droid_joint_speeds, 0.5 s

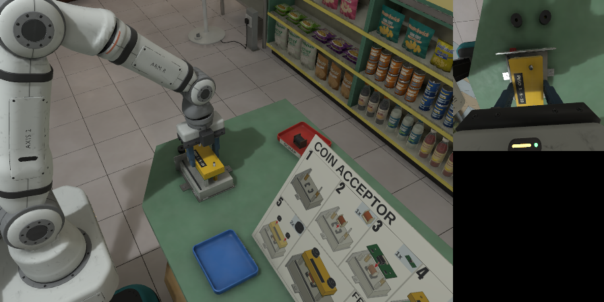R joints -6 15 122 0 43 -83, 478 43 84, 0 0 -100, 100 -2 0, 57. Torso joints 422. Base. Camera 195 -640 807, 33 64 -69, 87 -49 -4

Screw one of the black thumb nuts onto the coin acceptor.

[0.00, 0.00, 0.00, 0.00, 0.00, 0.00, 0.34, 0.000, 0.000, 0.000, 0.000]
